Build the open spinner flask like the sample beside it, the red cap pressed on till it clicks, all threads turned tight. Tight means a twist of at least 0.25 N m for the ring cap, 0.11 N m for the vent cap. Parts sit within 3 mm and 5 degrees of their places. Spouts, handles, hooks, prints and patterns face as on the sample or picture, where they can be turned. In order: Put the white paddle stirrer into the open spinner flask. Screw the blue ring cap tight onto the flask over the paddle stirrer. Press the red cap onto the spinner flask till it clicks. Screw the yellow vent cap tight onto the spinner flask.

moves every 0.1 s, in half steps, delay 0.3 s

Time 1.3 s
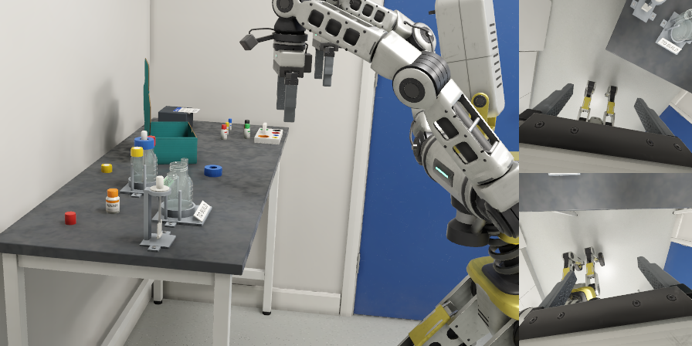C517 R545564680500600500491500600110e607538702 L518567585500600500491500600110e577542556

hold
B501500498
B502500491
B504500482
B507500473
L499500502 B509500465
R499500502 B511499457
B513499450
R501500503 B515499443
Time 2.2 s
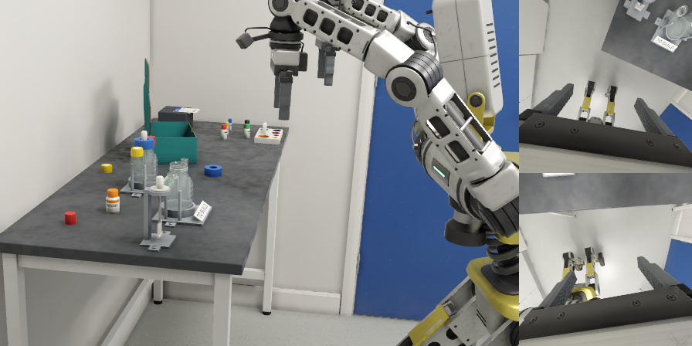C517 R548564685500600500497500600110e612538704 L515567592500600500498500600110e571542561

L499500502 B516499437
B517499432
R502500501 B518499428
B520499424
B520499421
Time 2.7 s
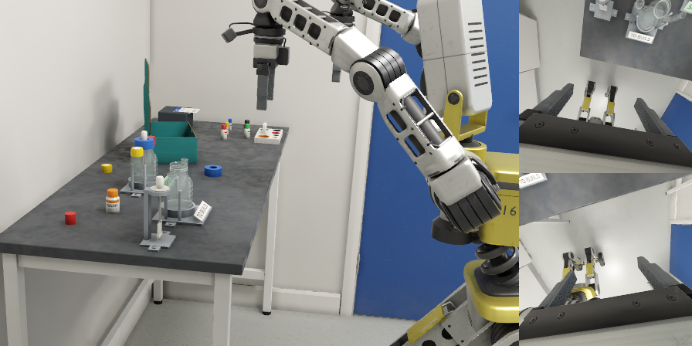C517 R559564702500600500518500598110e627538707 L507567618500600500519500598110e554542577

B520499420
B520498420
B521498420
B520498421
B519499424
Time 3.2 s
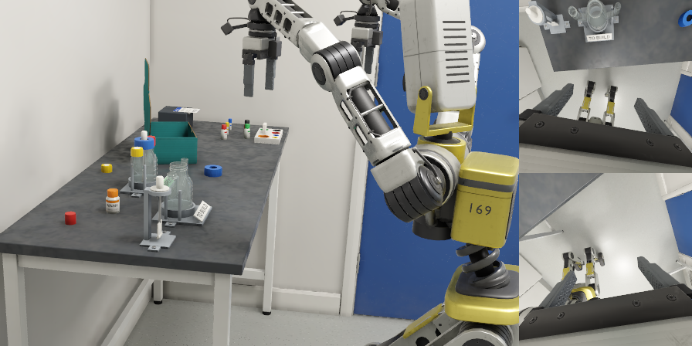C517 R581564720500600500546500589110e647538705 L506567655500600500547500588110e539542602

B518499428
B518499432
B517499437
B515499442
B512499449
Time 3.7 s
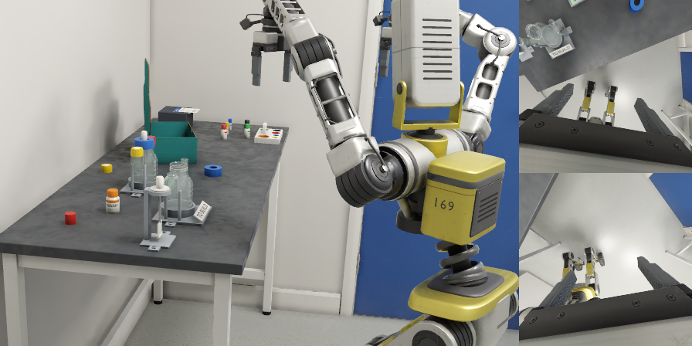C517 R606564731500600500570500571110e665538697 L516567691500600500571500571110e532542630

B510500457
R498500499 L499500497 B509500465
B507500473
B505500481
B503500490
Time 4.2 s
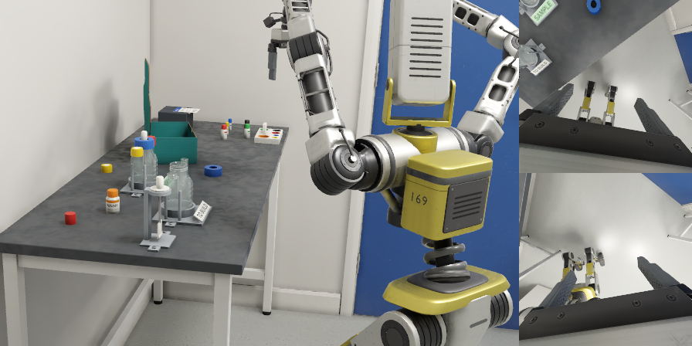C517 R624564734500600500583500556110e674538690 L528567712500600500583500555110e532542648

R498500499 L498500499 B501500499
B501500507
B502500513
B503500519
B504500526
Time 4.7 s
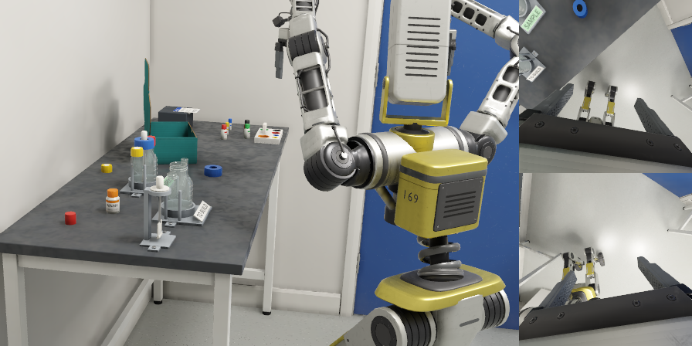C517 R628564734500600500585500552110e675538689 L531567717500600500586500552110e531542651

R497500501 L498500499 B505500532
B506500538
B507500544
B507501549
B508501554
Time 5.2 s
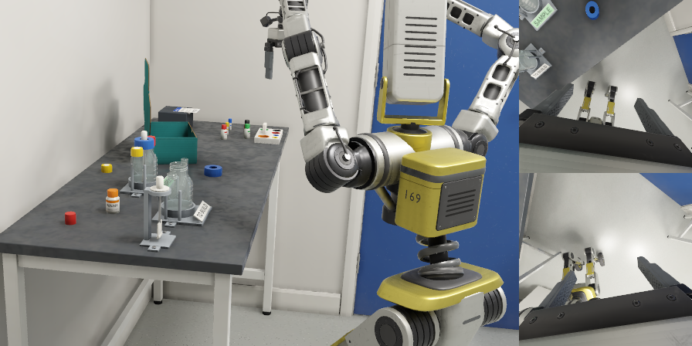C517 R616564738500600500580500560110e666538699 L521567712500600500580500560110e527542645

B509500559
L498500499 B510500564
B510501568
B511501572
B511501575
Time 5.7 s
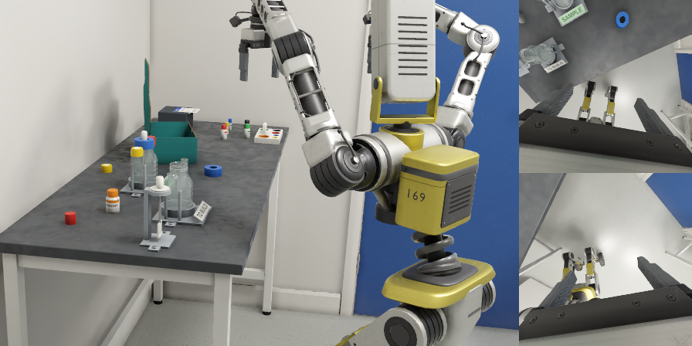C517 R589564743500600500566500575110e645538715 L501567697500600500566500575110e521542633

B512501577
R498500499 B512501580
B513501582
B513501583
B513501583
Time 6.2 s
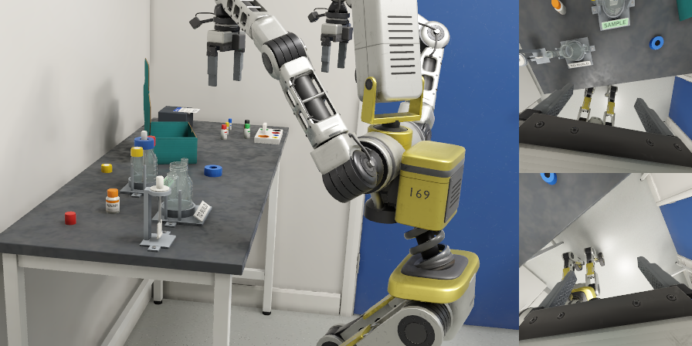C517 R551564740500600500542500591110e612538729 L480567671500600500543500590110e517542615

B512501583
B512501583
B512501582
B512501580
B512501578
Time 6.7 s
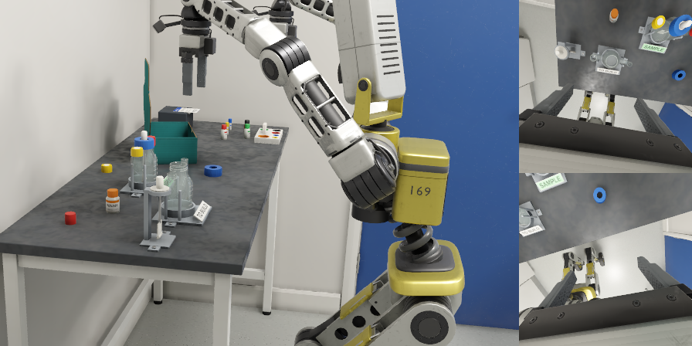C517 R511564724500600500511500599110e572538733 L466567636500600500512500599110e518542594

B512500576
B511500573
B511501570
B510501566
B509501562
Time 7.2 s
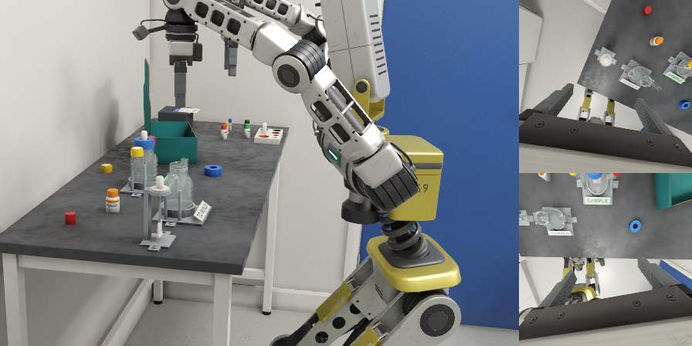C517 R480564698500600500481500598110e536538726 L463567601500600501482500598110e526542577

R501500503 B508500557
B508500551
B507500546
L499500502 B507500541
B506500535
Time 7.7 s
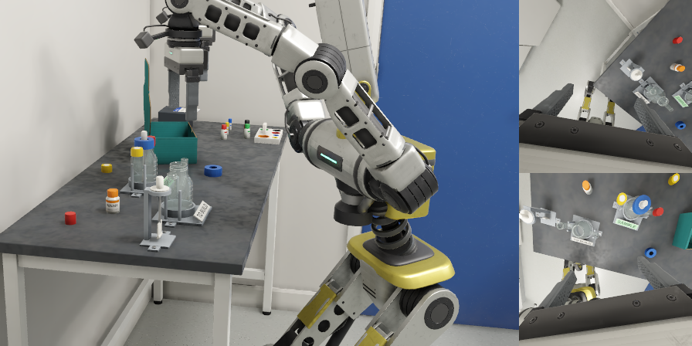C517 R462564672500600500458500591110e511538712 L469567573500600501459499591110e535542565

B504500528
R501500503 B503500522
B502500516
L499500502 B502500509
hold
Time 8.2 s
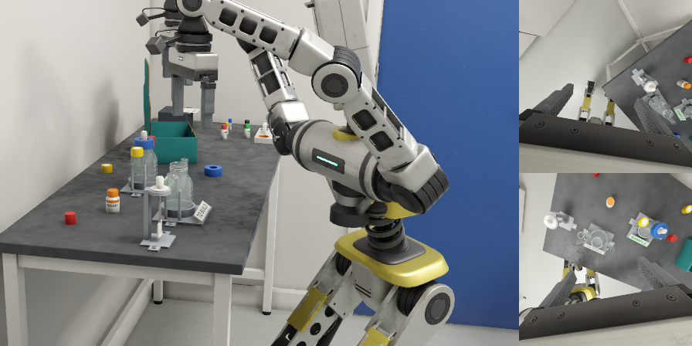C517 R455564655500600500446500584110e499538703 L474567559500600500447500585110e541542560

hold
hold
hold
hold
R500498500 L500498500
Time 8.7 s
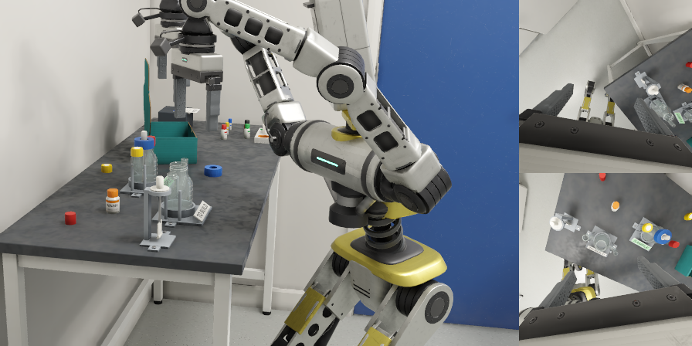C517 R454564652500600500444500583110e497538702 L475567556500600500445500583110e541542560

R500488500e500488500 L500488500e500488500
R500472500e500472500 L500474500e500472500
R500458500e501460498 L500458500e497462501
R500450500e500456496 L500448500e493464505
R500454500e499458497 L500452500e494464504
R500458500e500460500 L500458500e497462501
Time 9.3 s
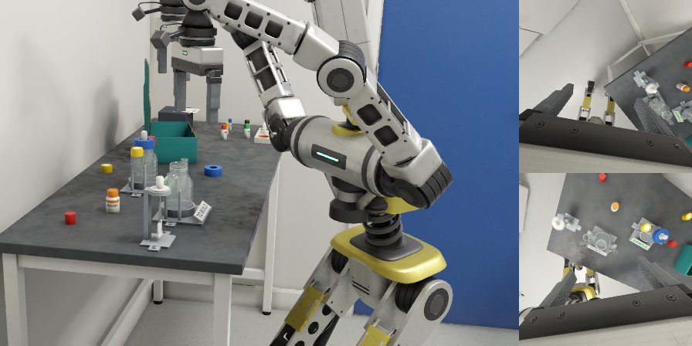C517 R454558652500600500444500583110e497533702 L476561556500600500445500583110e541537560

R500460500e500460500 L500460500e498460499
R500460500e500458500 L500460500e500460500
R500464500e499460502 L500464500e503458499
R500476500e499466506 L500476500e510454494
Le510472494
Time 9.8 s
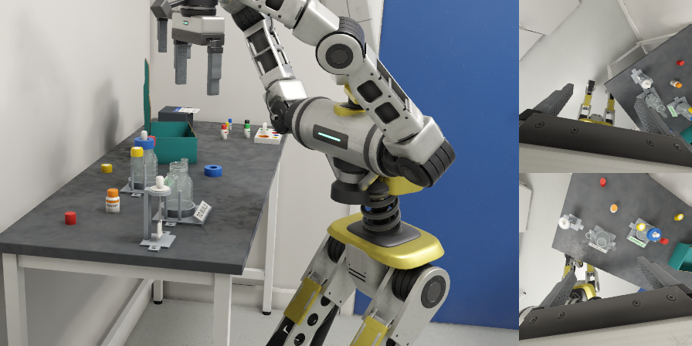C517 R454546652500600500444500583110e497521701 L476549556500600500445500583110e540527560

hold
hold
hold
hold
R501514485500506500460e489504499
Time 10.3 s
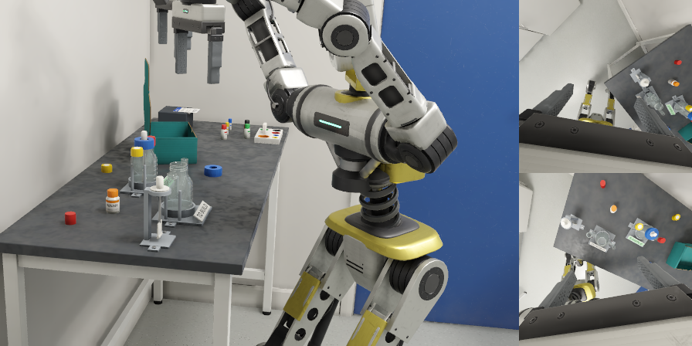C517 R454543652500600500444500583110e497517702 L476546556500600500445500583110e541521560

R498532468500514500460e477510497
R499552450500522500460e466514492
R499566436500526500470e468510484
R499572432500528500500e465508476
R500574430500530500500e460512473
R499576432498530499500e452520471
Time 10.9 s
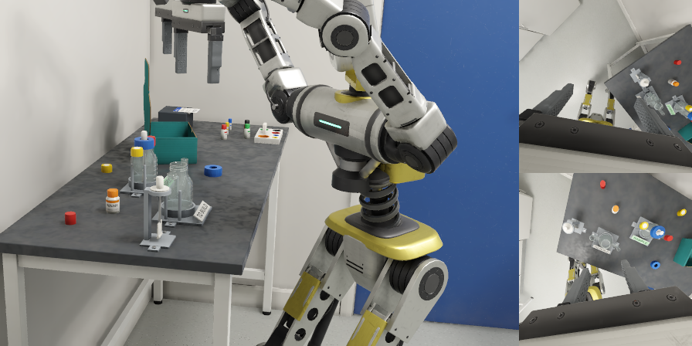C517 R454551644500600500455500589040e491519700 L476546556500600500445500583110e541521560

R499578432498528499500e447528468
R499578432499528502500e443532462
R498578434499528502500e445536458
R499580436498528499500e451534455
R500582439498526499500e455534452
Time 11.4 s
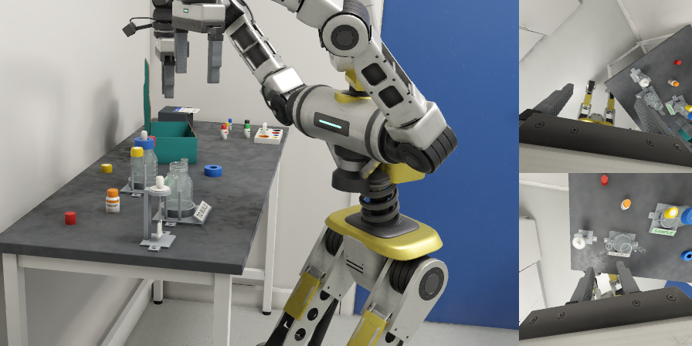C517 R453573625500600501481500598040e478525690 L476546556500600500445500583110e541521560

R500582442499524502500e458536454
R499580450499522502500e465536455
R500566464498514499500e477526466
R499546479498508499500e488516480
R500528491
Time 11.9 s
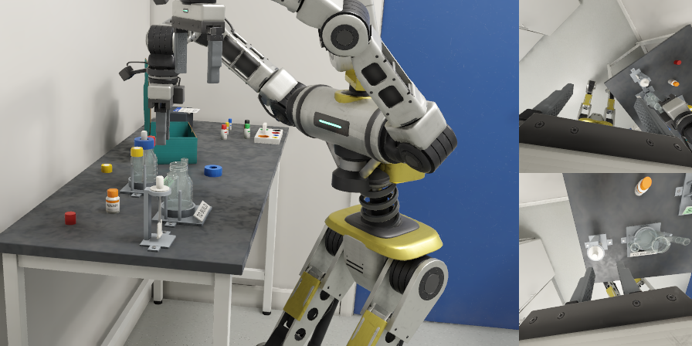C517 R453595608500600501506499600040e466535677 L476546556500600500445500583110e541520560

R499516497500502500500
hold
hold
hold
hold
